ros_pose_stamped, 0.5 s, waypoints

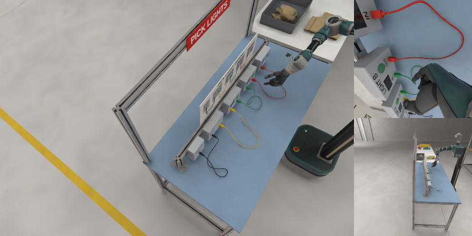R 566 191 993, 67 73 -13, -11 -7 -99, 30, tips 15 15 125, 15 79 125, 7 43 74, -10 40 66, -22 39 59. Base. Camera 371 1277 2252, 36 -36 -86, -80 -59 -9
pose: {position: {x: 0.5663, y: 0.1914, z: 0.9931}, orientation: {x: -0.694, y: 0.284, z: -0.228, w: 0.621}}
gripper: {position: 0.0305}
thumb: {thumb_x: 0.0153, thumb_y: 0.0155, thumb_z: 0.1245}
index: {index_x: 0.0153, index_y: 0.0788, index_z: 0.1254}
middle: {middle_x: 0.0066, middle_y: 0.0431, middle_z: 0.0740}
ring: {ring_x: -0.0098, ring_y: 0.0404, ring_z: 0.0661}
little: {little_x: -0.0217, little_y: 0.0391, little_z: 0.0591}
base: {forward: 0.0000, left: 0.0000, turn_left: 0.000}

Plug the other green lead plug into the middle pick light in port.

pose: {position: {x: 0.5456, y: 0.1707, z: 1.0116}, orientation: {x: -0.790, y: 0.179, z: -0.277, w: 0.518}}
gripper: {position: 0.0467}
thumb: {thumb_x: 0.0151, thumb_y: 0.0049, thumb_z: 0.1245}
index: {index_x: 0.0153, index_y: 0.0886, index_z: 0.1254}
middle: {middle_x: 0.0062, middle_y: 0.0436, middle_z: 0.0733}
ring: {ring_x: -0.0098, ring_y: 0.0404, ring_z: 0.0658}
little: {little_x: -0.0214, little_y: 0.0392, little_z: 0.0588}
base: {forward: 0.0002, left: 0.0000, turn_left: 0.000}
